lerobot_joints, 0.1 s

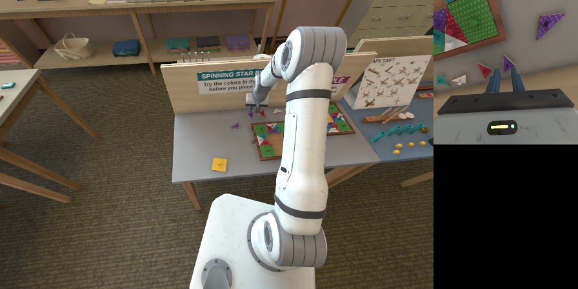R joints -13 44 96 -3 26 6, 668 135 72, 23 3 -97, -17 99 -1, 22. Torso joints 539. Base. Camera -9 168 736, 52 14 -84, 25 -97 0
{"j1.pos": -13.0, "j2.pos": 44.1, "j3.pos": 96.4, "j4.pos": -3.2, "j5.pos": 26.0, "j6.pos": 6.2, "grip.pos": 20, "t1.pos": 539.2, "forward.pos": 0.0, "left.pos": 0.0, "turn_left.pos": 0.0}

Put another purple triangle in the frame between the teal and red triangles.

{"j1.pos": -13.8, "j2.pos": 47.4, "j3.pos": 93.7, "j4.pos": -5.9, "j5.pos": 24.2, "j6.pos": 14.8, "grip.pos": 20, "t1.pos": 539.2, "forward.pos": 0.0, "left.pos": 0.0, "turn_left.pos": 0.0}
